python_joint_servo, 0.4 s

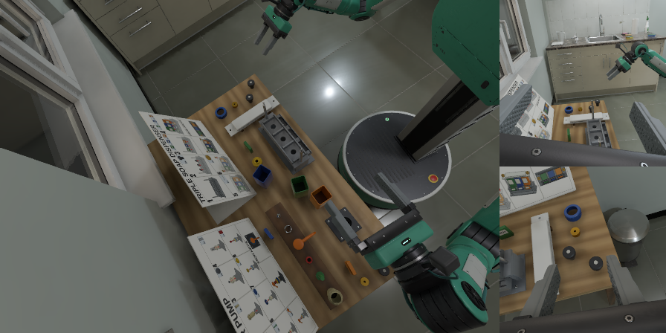R joints -2 36 22 124 -136 79 4, 537 -462 206, 74 7 -66, 5 -100 -5, 52. L joints 45 23 0 98 106 -87 127, 610 185 465, 9 -99 -7, -96 -7 -26, 110. Torso joints 690. Camera 760 226 958, 2 -35 -94, -90 41 -17
right.servo_j([-0.030, 0.623, 0.389, 2.167, -2.368, 1.386, 0.061])
right.gripper.move(0.052)
left.servo_j([0.780, 0.396, -0.001, 1.705, 1.846, -1.516, 2.222])
left.gripper.move(0.110)
torso.move(0.690)

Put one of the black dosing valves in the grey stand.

right.servo_j([0.113, 0.578, 0.173, 2.043, -2.661, 1.538, 0.307])
left.servo_j([0.779, 0.396, -0.001, 1.706, 1.846, -1.516, 2.221])
